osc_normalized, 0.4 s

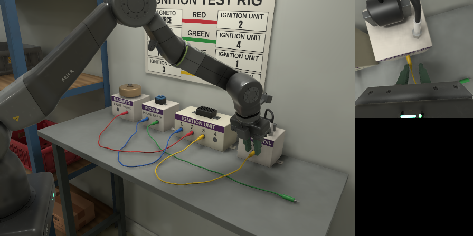R 771 61 70, 32 16 -93, 45 -89 0, 24. Camera 312 -665 496, 26 89 -37, 96 -27 2

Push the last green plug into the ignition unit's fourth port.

[0.012, -0.375, 0.067, 0.007, -0.036, -0.733, 0.56]
